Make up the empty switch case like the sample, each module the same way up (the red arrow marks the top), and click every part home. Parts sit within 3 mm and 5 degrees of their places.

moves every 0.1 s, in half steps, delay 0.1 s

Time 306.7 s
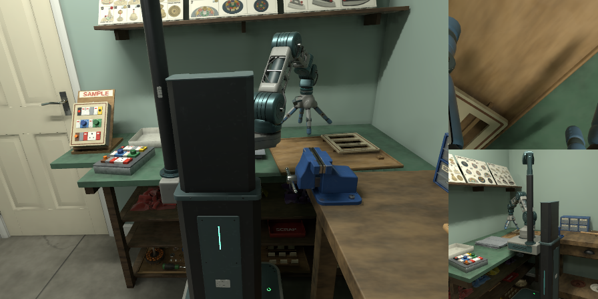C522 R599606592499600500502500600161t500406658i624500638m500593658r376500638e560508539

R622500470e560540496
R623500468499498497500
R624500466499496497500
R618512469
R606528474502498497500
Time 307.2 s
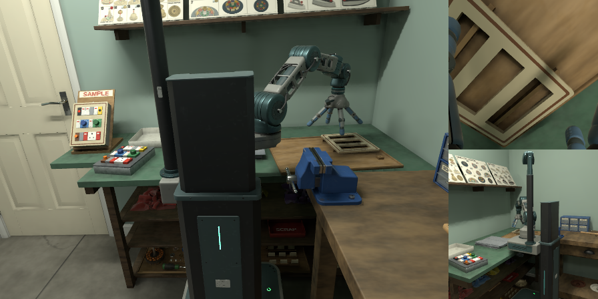C522 R636606582499600499498501600161t500406658i624500638m500593658r376500638e581525539

R578544481502498497500
R539556493
R511548502
R500528504
R499510502
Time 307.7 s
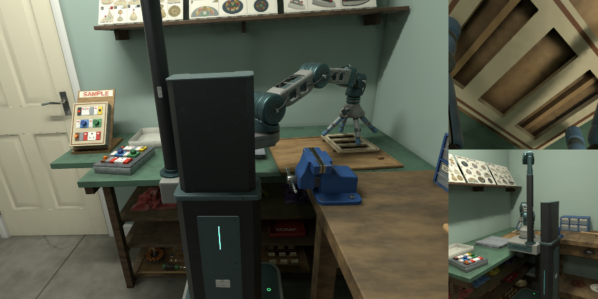C522 R647617579500600500497500600161t500406658i624500638m500593658r376500638e588538540

hold
hold
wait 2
Rt500498499m500502499
Rt500491495m500509495
Rt500481489i499500501m500519489r501500501
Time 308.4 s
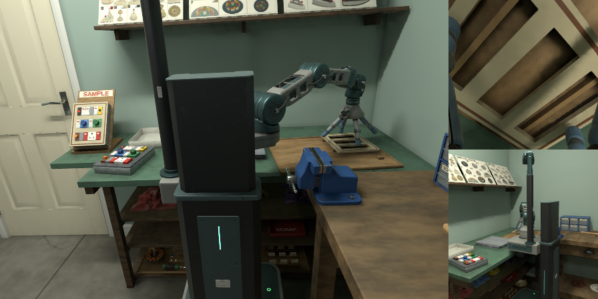C522 R647618579500600500497500600161t500403656i624500638m500596656r376500638e588537540

Rt500477485i498500501m500524485r502500501
Rt500482487m500520486r502500501
Rt500490492
hold
hold
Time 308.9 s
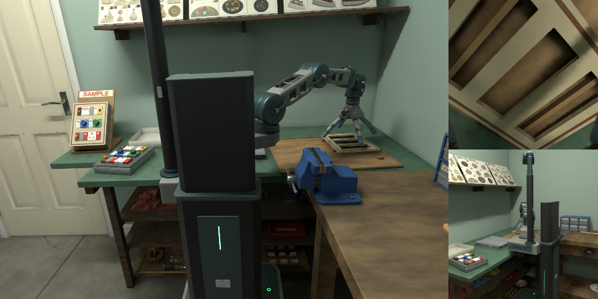C522 R647618579500600500497500600161t500379639i622500639m500621640r378500639e587537540

hold
R500510500
R500522500
R498532499
R498532499
R500522500498500499500
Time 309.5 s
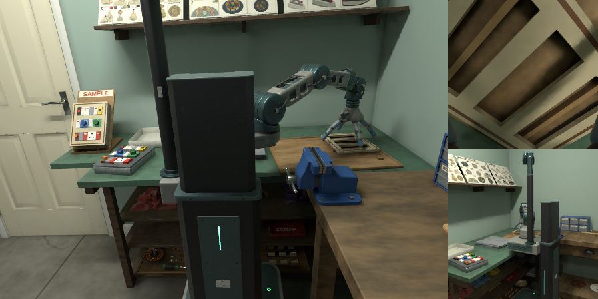C522 R647623579500600500497500600161t500378639i622500639m500622639r378500639e588540541

R500512500
R499504502
R500500500
hold
hold
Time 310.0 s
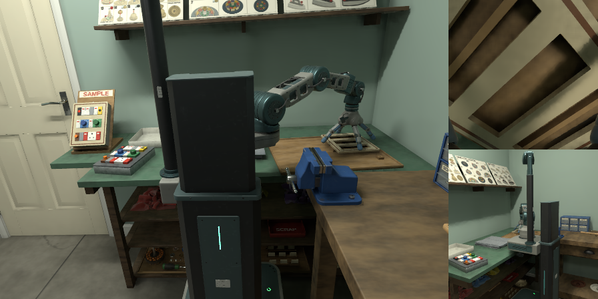C522 R647625579501600500497501600161t500378639i622500639m500622639r378500639e588540541

Ri488500509r512500509
Ri485500511r515500511
Ri485500510r515500510
Ri484500509r516500509
Ri484500508r516500508
Ri484500507r516500507
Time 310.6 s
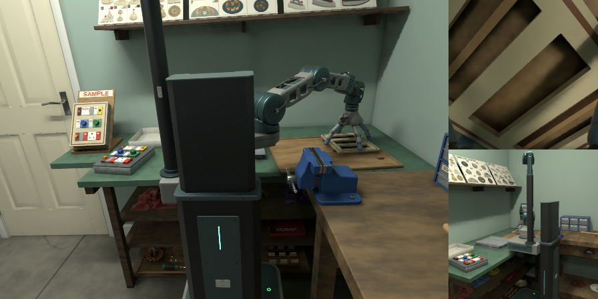C522 R647625579501600500497500600161t500378639i604500651m500622639r396500652e588540541

Ri484500507r516500507
Ri484500507r516500507
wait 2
R500496500
R500492500
R500482500
R500474500
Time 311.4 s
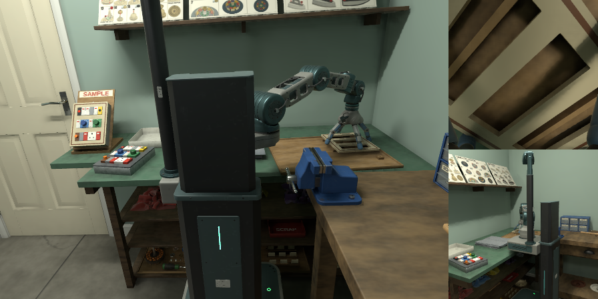C522 R647623579501600499497501600161t500378639i603500652m500622639r397500652e588539541

R500460500
R495448501
R467436509e478450490
R436436518500502500500
R407458524500504500500
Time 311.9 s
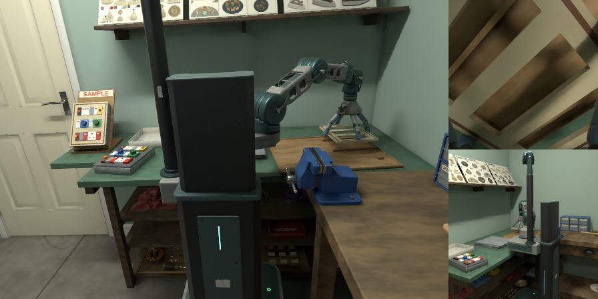C522 R642611581501600500497500600161t500378639i603500652m500622639r397500652e585532540

R385486530
R376498534499502502500
R376498534501504503500
R379500533501504503500
R377500532499502502500e442468503
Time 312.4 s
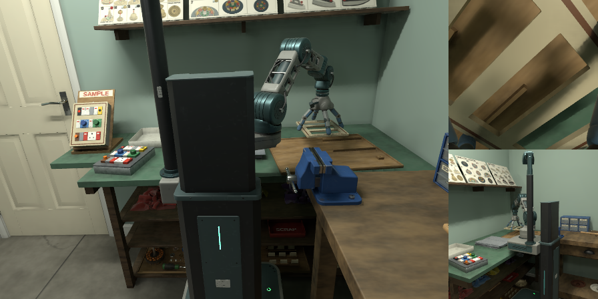C522 R608608590501600500501500600161t500378639i603500652m500622639r397500652e565511540

R375498531499502502500
R375498524499504502500
R375500520
R375500515499502502500
R374498510
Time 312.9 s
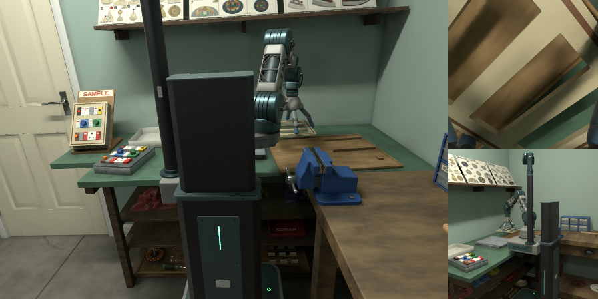C522 R574608596501600500504500600161t500378639i603500652m500622639r397500652e549504540

R374498505501502503500
R373498502501504503500
R374500498e453488493
R373500495499502502500e455490494
R375498492499502502500e454490499
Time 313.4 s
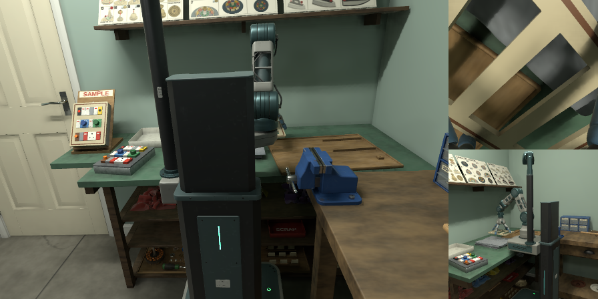C522 R542608596501600500507500600161t500378639i603500652m500622639r397500652e537500539

R374498489500502500500e453490501
R374500486500502500500e453492501
R376500483499502502500
R376500483499502502500
R375498480499502502500
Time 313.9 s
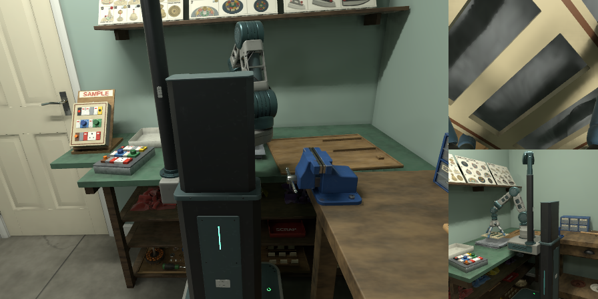C522 R505608592501600500511500599161t500378639i603500652m500622639r397500652e522497539

R375498480499502502500
R375500480499504502500
R375500480
R376498478499502502500
R376498478500502500500
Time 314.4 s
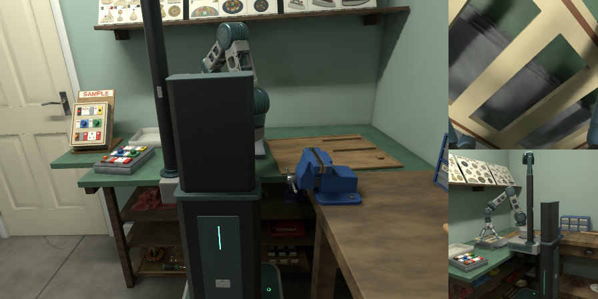C522 R474608587501600500514500599161t500378639i603500652m500622639r397500652e510497543

R376500478500502500500
R374500477501502503500e434516514
R377500477501502503500
R379498473499502502500
R376498474500502500500
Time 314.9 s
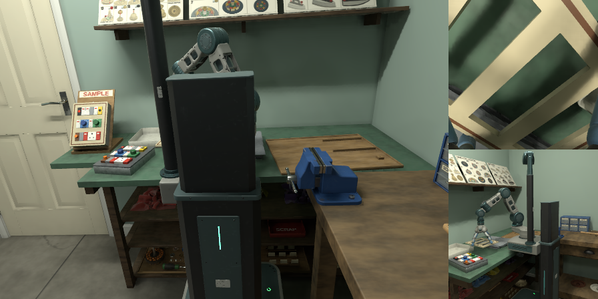C522 R437608579501600499517501599161t500378639i603500652m500622639r397500652e486501548

R378500470502504501500
R380500464
R381500463501502503500
R380500460499502502500
R383498459499504502500
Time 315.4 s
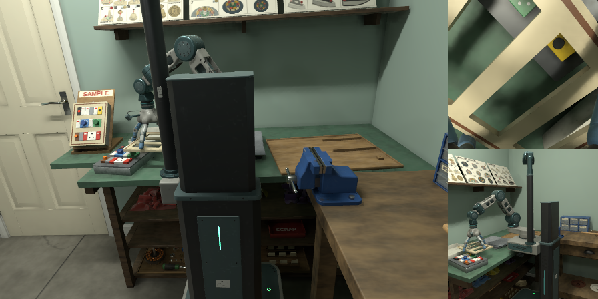C522 R407608571501600499520500598161t500378639i603500652m500622639r397500652e467506549

R385498458
R392500462502502501500
R416506469502502501500e437534489
R443512478
R473510491
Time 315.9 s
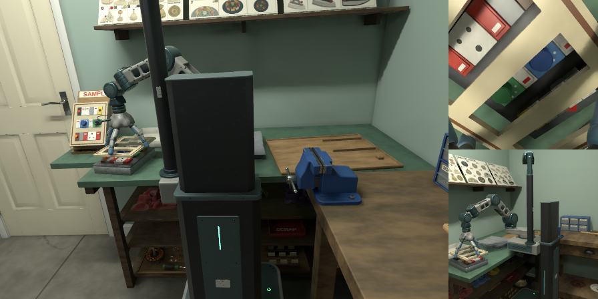C522 R378609560502600499523500597161t500378639i603500652m500622639r397500652e442516545

R492508498
hold
hold
hold
hold
R500508500499500502500
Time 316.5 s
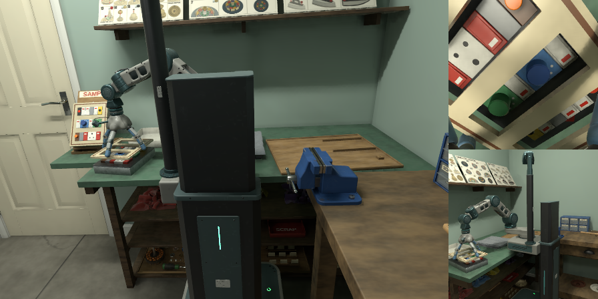C522 R377610560501600500522500597161t500378639i603500652m500622639r397500652e441516545

R499516502
R501520503
R500518500
R501512498
R501506498
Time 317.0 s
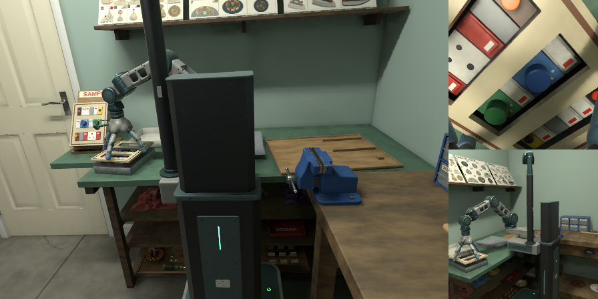C522 R377614560500600499523501597161t500378639i603500652m500622639r397500652e440518546

hold
hold
hold
hold
R502500501500502500500
R502502501
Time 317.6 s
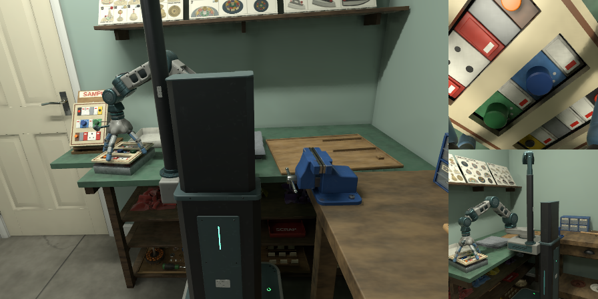C522 R377615560500600499522501597161t500378639i603500652m500622639r397500652e440518546

R500504500
R500504500
R500504500
R500508500
R500510500
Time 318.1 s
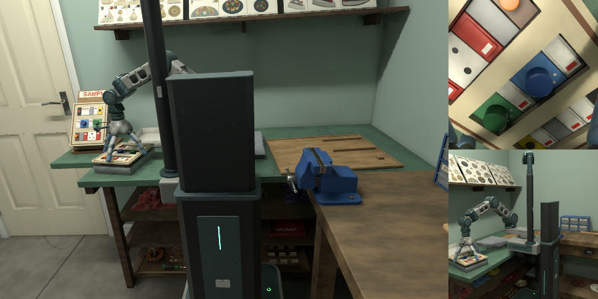C522 R377616560500600499523501597161t500378639i603500652m500622639r397500652e440518546

R500510500
R500508500
hold
hold
R500502500t500507504i498500501m500493504r502500501
Rt500502502i494500503m500497503r506500503
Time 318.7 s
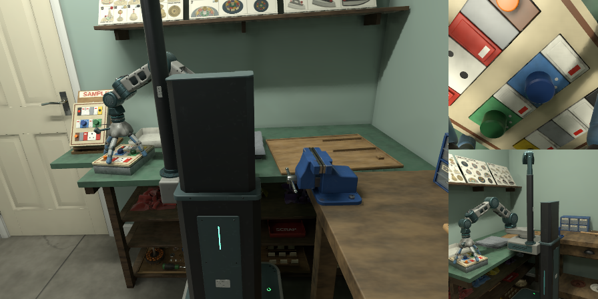C522 R377619560500600499523501597161t500379639i603500652m500622639r397500652e439520546

Rt500507505i480500508m500487509r521500508
Rt500506505i478500509m500487509r523500509
hold
hold
Rt500505503i479500508m500489507
R503508499
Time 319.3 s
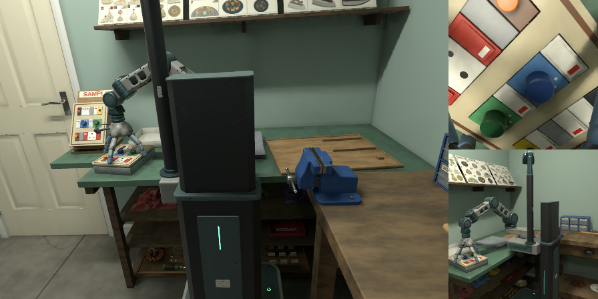C522 R377618560500600500523500597161t500384644i602500653m500616643r397500652e439519546

R503512499
R502516501
R502520501
R503520499
R500520500
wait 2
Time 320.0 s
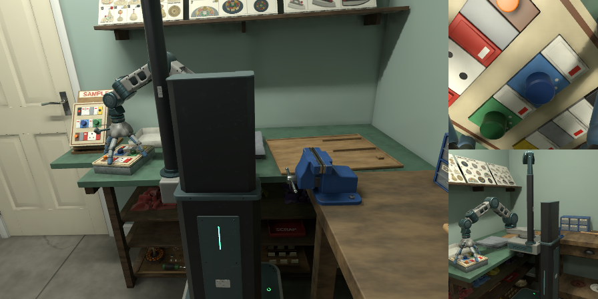C522 R377619560500600500523500597161t500384643i602500653m500617643r397500652e439520546

R502510501t500504503i483500507m500491507r518500508
R502502501t500500501i499500500m500497502r503500501
R502502501t500496497i514500491m500503498r487500491
R502502501t500494496i519500487m500505496r481500487
R500498500t500495495i518500487m500506495r482500487
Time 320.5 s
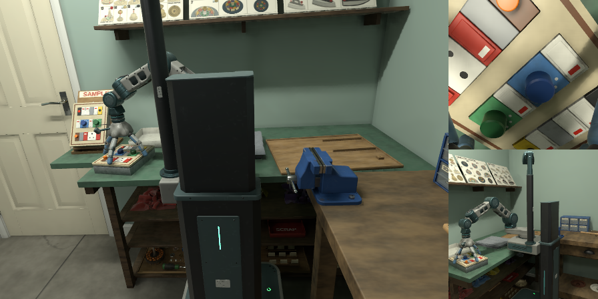C522 R377619560500600500523500597161t500382642i609500649m500617643r391500648e439519546

R500492500t500498498i510500493m500505496r490500493
R500474500i503500497m500502498r497500497
R502456501
R500436500m500499500
R499422497
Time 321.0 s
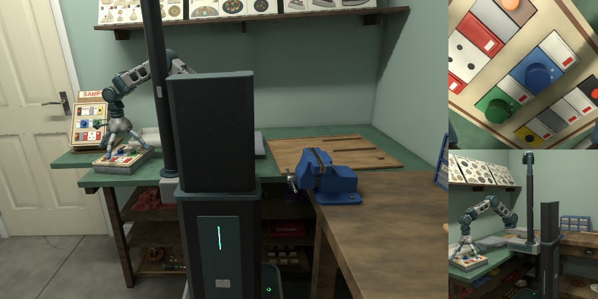C522 R377612560500600499523501597161t500379640i621500640m500621640r379500640e441517546

R489418491r499500499
R477422484m500503498
R459436476
R445450468
R448466467503500499500
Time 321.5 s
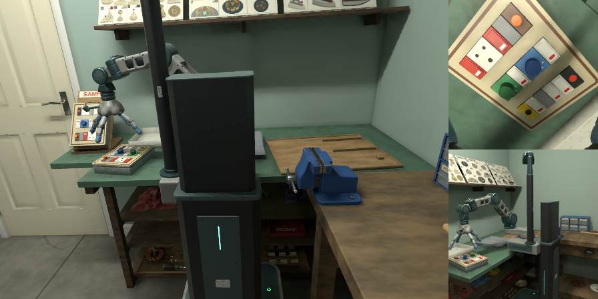C522 R371591556500600499523501597161t500379640i620500641m500621639r380500640e441511543

R460476474
R477484484
R490494494
hold
R498500499
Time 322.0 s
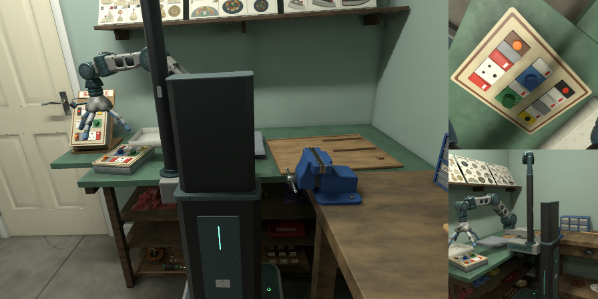C522 R363587552500600500523500597161t500379640i620500641m500622639r380500640e434513539

hold
R500500500
R503500502t500507504i493500504m500493504r507500504
R518500508t500513509i487500509m500486509r513500509
R536502518t500513509i487500509m500487509r513500509
R561504534499498502500t500511508i489500508m500488509r511500508
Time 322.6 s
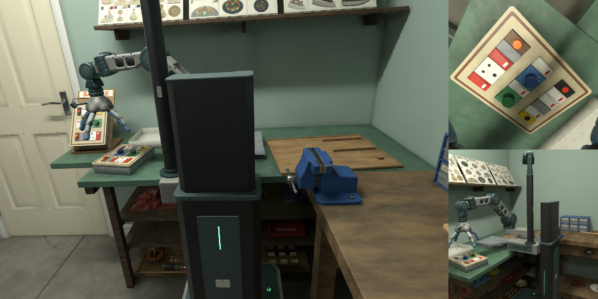C522 R365587553500600500523500597161t500388646i612500646m500613645r388500646e437512540

R585504545t500507504i492500505m500496502r502500501e578480525
R601504552t500515507i478500509m500483507r515500506
R608504556498498499500t500501501i499500501m500497502r503500502
R610506557
R613508557r496500499
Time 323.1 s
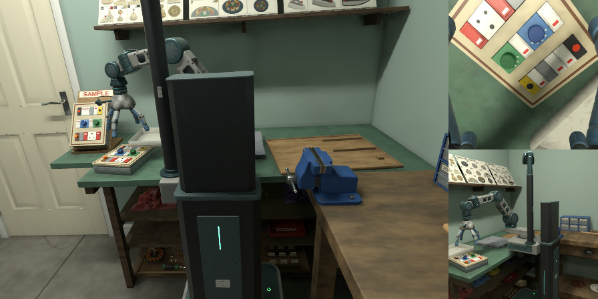C522 R387588564499600500522500598161t500403655i594500656m500599653r401500653e455506545

R615508553501498498500i504500498r498500499
R615506549
R616506543
R618508539498500499500
R620508533498498499500
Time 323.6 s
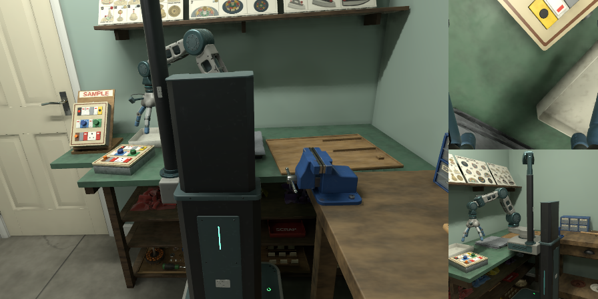C522 R418590578499600500520500598161t500397652i603500652m500603652r397500652e479500547

R623508528
R622508521
R624510517501498498500
R624510514
R624510510
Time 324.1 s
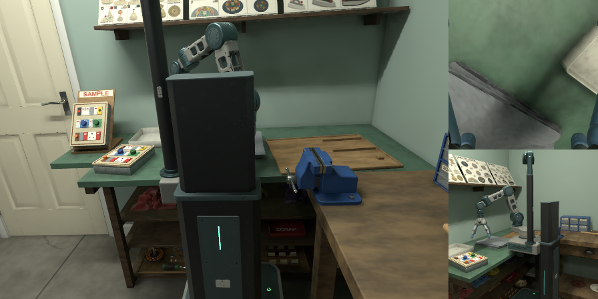C522 R452593586499600500518500598161t500397652i603500652m500603652r397500652e501496543

R624510506498500499500
R625510501498498499500
R623510496
R623510491
R624510487501500498500
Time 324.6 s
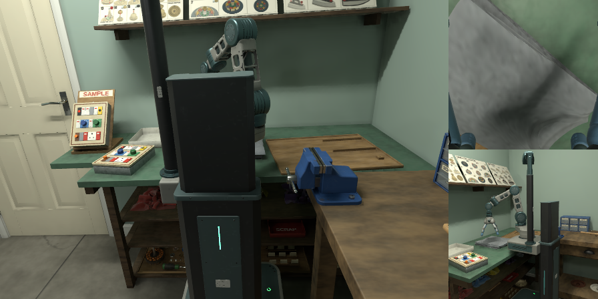C522 R486596587499600500517500599161t500397652i603500652m500603652r397500652e518494534

R623510484501498498500
R622510481
R622510478e543504467
R622510474498498499500
R622510470
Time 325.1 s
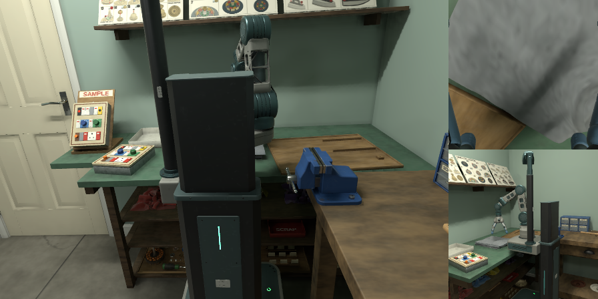C522 R523599582499600500515500599161t500397652i603500652m500603652r397500652e533494522

R619512467
R616512464501500498500
R618510458
R615510454501498498500
R613508450
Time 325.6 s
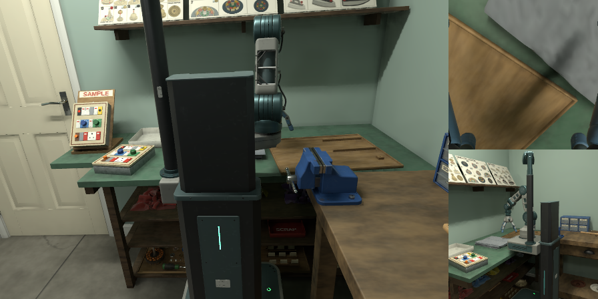C522 R552602573499600500514500599161t500397652i603500652m500603652r397500652e539494516

R612508447
R609508441
R606506437499498497500
R604504433
R601506430
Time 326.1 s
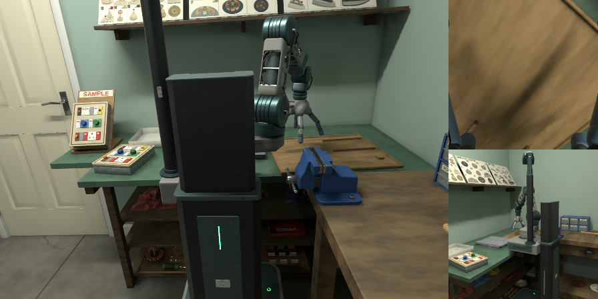C522 R585604556499600500511500599161t500397652i603500652m500603652r397500652e551496509

R601506427500500500500
R598506428500498500500e547518472
R593518432e551524476
R579532440e550526485
R551546465499500497500
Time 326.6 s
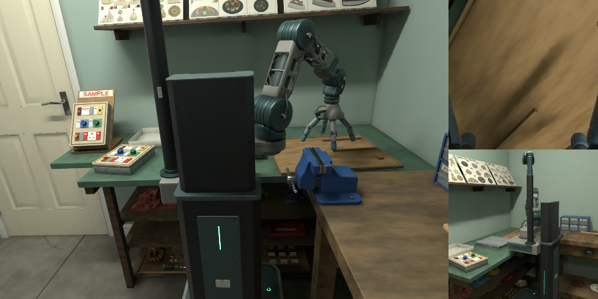C522 R609606538498600500510500599161t500397652i603500652m500603652r397500652e562500504

R520550486
R503534499
R499516502
hold
hold
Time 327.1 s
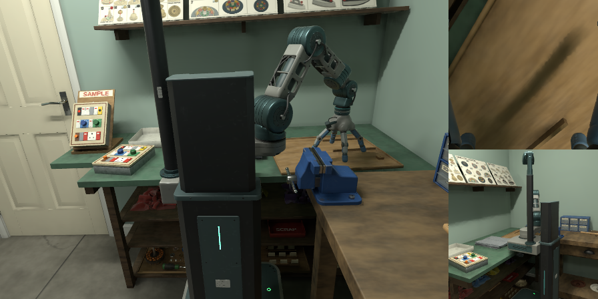C522 R616616533499600500510500599161t500397652i603500652m500603652r397500652e569505505

hold
hold
R498524499
R498546499
R500548500
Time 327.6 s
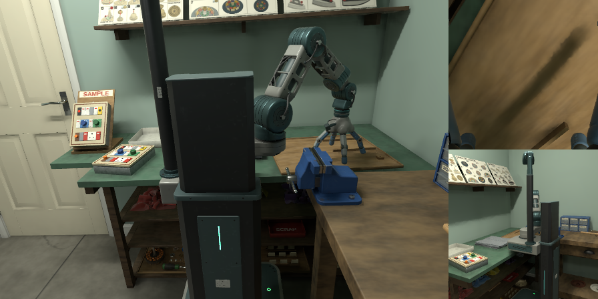C522 R616621533499600500510500599161t500397652i603500652m500603652r397500652e571507506

R501536503501498498500
R509520512
R521506524
R527502532
R533500538
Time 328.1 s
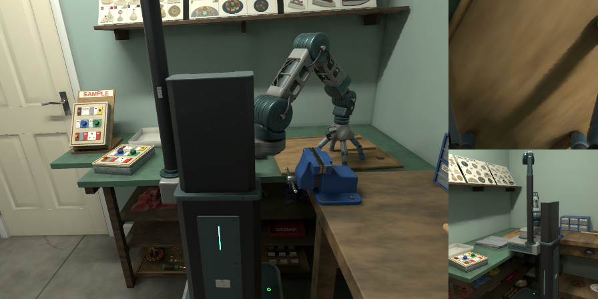C522 R619626537500600500509500600161t500396652i603500652m500602652r397500652e575510510

R531500542
R531500542t500502501m500501499
R532498540t500503501
R532500540
R531500539t500503501m500502499
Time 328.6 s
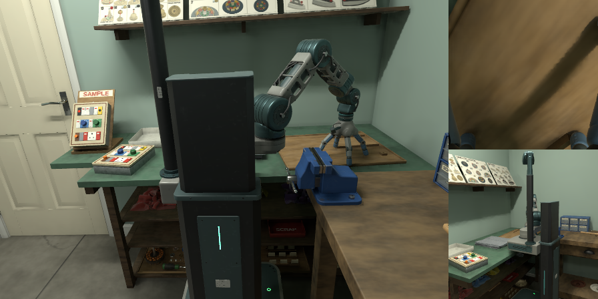C522 R627626547500600500509500600161t500396651i603500652m500602652r397500652e579515517

R531500539t500503501
R532500540t500503501
R532502540t500503502
R532502540t500504502
R531502539t500502501i495500502m500496502r504500502
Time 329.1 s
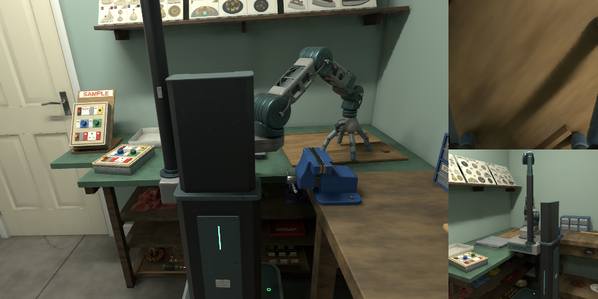C522 R637626559500600500509500600161t500398652i603500652m500604652r397500652e585524526

R528502535t500499500i500500499m500499500r501500500
R526500531i501500499r499500500
R519500523i502500499r498500499
R509500512m500501500
hold
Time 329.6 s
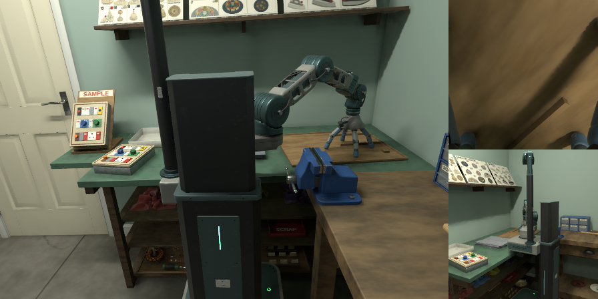C522 R642626566500600500509500600161t500397652i603500652m500602652r397500652e587530531

hold
R500500500
hold
R500496500
R498480496
R494460494
R489434487e484462479
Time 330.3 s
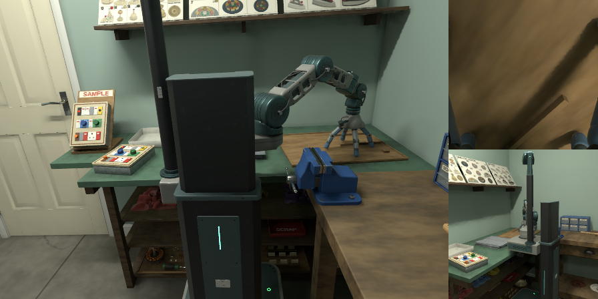C522 R642623566500600500509500600161t500397652i603500652m500603652r397500652e586527530

R485418482e478454471
R486420480
R486438485
R492462490
R496484495
